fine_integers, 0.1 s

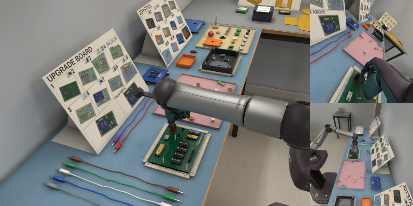R 542 99 36, 0 0 -100, 3 -100 0, 0, tips 18 40 106, 20 50 107, 6 45 63, -10 42 56, -22 42 51. Base. Camera 275 859 693, 33 -75 -57, -92 -39 -3
54163,9876,3574,-31387,-404,14,0,1753,3993,10565,1975,5029,10669,646,4502,6259,-1036,4203,5615,-2182,4223,5081,0,0,0

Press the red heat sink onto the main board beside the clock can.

54101,9812,5699,-31368,-403,26,50,1853,4593,10265,2056,4595,10460,647,4506,6251,-1034,4277,5548,-2139,4225,5060,-3,4,2
